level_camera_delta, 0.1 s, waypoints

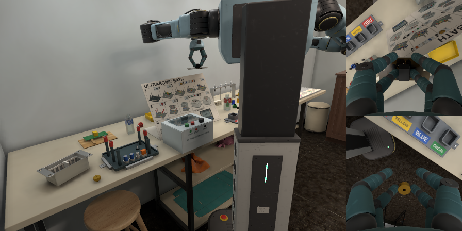R 547 242 1150, 0 100 0, 38 0 92, 40, tips 18 -28 131, 19 28 131, -19 19 133, -19 -19 133. L 135 126 1262, 1 99 -16, -100 1 -4, 23, tips 18 20 131, 19 -20 131, -19 -17 134, -19 17 133. Base. Camera 453, -2 32 95, 100 7 0

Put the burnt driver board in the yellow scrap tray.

R500500500500501500499i500500500m500494499r500505499 L407498508499479501500t500500500i500499500m500509497r500491497 B500500500
